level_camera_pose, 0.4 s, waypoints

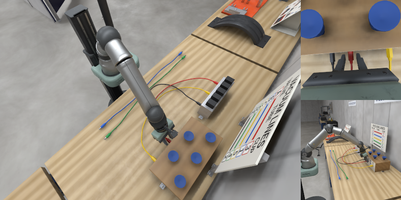R 51 759 201, 29 92 -26, -67 0 -74, 34. Base. Camera 822, -5 86 51, 100 6 0
R513690300529592474433500426034 B500500500

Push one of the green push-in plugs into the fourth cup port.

R510686302528592473431500428034
